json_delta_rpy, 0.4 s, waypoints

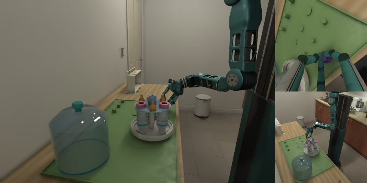R 349 -179 60, 53 0 -85, -85 0 -53, 8, tips 0 -3 150, 14 8 152, -15 9 152. Base. Camera 383 749 421, 14 -94 -30, -99 -15 -1

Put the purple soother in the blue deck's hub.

{"arm": {"position": {"x": 30.7, "y": 103.0, "z": 117.9}, "rotation": {"roll": -10.7, "pitch": 4.5, "yaw": 14.0}, "grip": 0.00, "thumb": {"thumb_x": 0.0, "thumb_y": 2.9, "thumb_z": -1.5}, "index": {"index_x": -11.1, "index_y": -5.0, "index_z": -5.7}, "middle": {"middle_x": 11.0, "middle_y": -5.0, "middle_z": -5.0}}, "base": {"forward": 0.2, "left": 0.0, "turn_left": 0.0}}
